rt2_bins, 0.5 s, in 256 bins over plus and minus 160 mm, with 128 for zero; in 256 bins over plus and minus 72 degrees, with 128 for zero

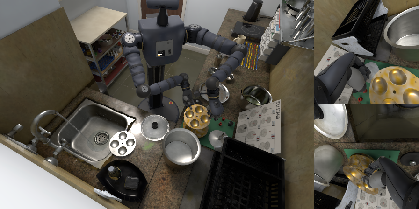R 481 95 132, 100 8 -4, -4 0 -100, 0, tips 17 41 124, 21 53 125, 7 51 124, -12 48 120, -27 53 108. L 621 150 204, 0 0 -100, -100 -9 0, 0, tips 21 -44 80, 17 -47 124, 6 -44 75, -10 -40 66, -22 -39 60. Base. Camera 1012 -303 1028, -56 16 -81, 26 96 1

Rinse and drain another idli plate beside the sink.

0 128 128 128 128 128 128 255 127 129 127 128 128 128 128 128 128 128 128 128 128 128 128 128 128 128 128 128 128 255 128 128 128 128 128 128 128 128 128 128 128 128 128 128 128 128 128 128
